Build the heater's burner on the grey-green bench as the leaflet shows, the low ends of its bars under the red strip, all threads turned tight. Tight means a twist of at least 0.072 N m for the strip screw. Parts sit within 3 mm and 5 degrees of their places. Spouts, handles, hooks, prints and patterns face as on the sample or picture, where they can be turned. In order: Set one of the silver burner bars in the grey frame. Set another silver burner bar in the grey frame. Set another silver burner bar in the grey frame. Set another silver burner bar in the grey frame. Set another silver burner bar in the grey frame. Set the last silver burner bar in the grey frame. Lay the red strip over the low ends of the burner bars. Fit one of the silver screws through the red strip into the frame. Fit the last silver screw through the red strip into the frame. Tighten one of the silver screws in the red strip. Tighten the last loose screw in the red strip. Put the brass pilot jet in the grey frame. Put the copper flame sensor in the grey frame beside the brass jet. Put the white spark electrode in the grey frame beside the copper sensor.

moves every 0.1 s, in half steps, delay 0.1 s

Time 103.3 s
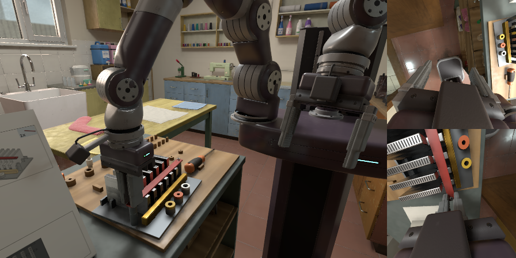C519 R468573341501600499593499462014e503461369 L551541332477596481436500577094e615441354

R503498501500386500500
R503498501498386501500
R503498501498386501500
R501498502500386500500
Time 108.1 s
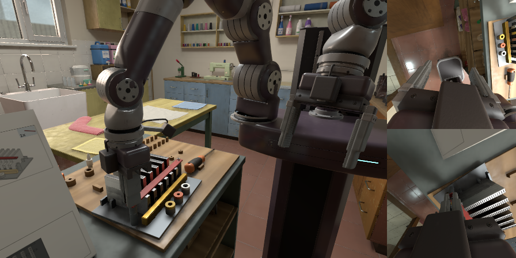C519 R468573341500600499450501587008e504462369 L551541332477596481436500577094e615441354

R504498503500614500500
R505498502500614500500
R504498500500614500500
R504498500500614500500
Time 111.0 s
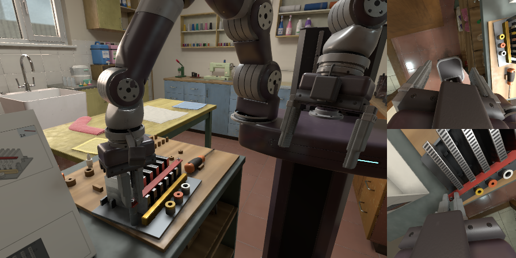C519 R468573341500600499565500576014e504462369 L551541332477596481436500577094e615441354

R502498499500386500500
R502498499500386500500
R503498501500386500500
R503498501500386500500
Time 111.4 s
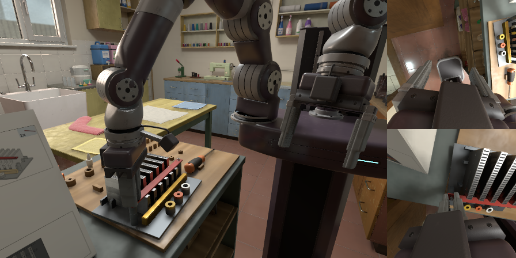C519 R468573341501600499487501599014e504462369 L551541332477596481436500577094e615441354

R503496501500388500500
R503496501500386500500
R503498501501386502500
R503498501501386502500
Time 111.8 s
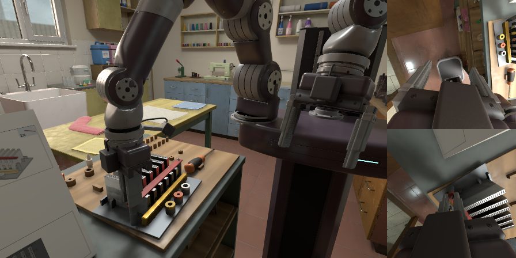C519 R468573341500600499418501557014e504462369 L551541332477596481436500577094e615441354

R503498501500386500500
R503498501500386500500
R500498500500388500500
R502498499500388500500
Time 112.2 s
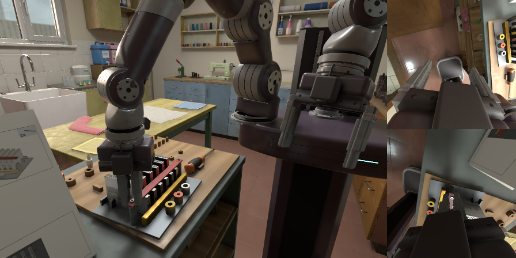C519 R468573341500600499403500477014e504462369 L551541332477596481436500577094e615441354

R503498501500386500500
R503498501500386500500
R503498501500386500500
R503498501500386500500
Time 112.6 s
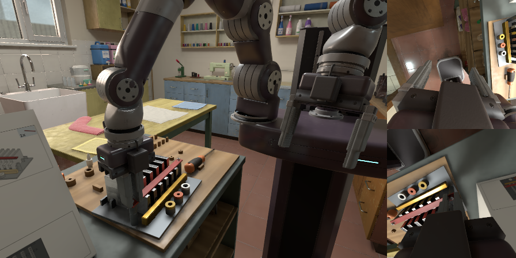C519 R468573341501600500452500412014e504462369 L551541332477596481436500577094e615441354

R503498501498386501500
R503498501498388501500
R503498501500396500500
R503498501500432500500
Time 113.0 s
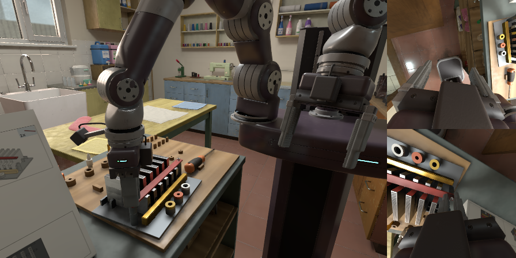C519 R468573341500600499522499402014e504462369 L551541332477596481436500577094e615441354

hold
hold
R503496501500500500486
hold
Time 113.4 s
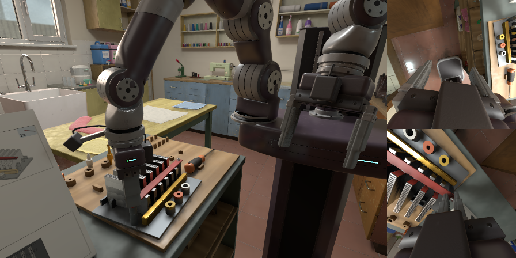C519 R468573341501600499541499409014e504462369 L551541332477596481436500577094e615441354

hold
hold
R500498500501508502500
R500498500500548500500
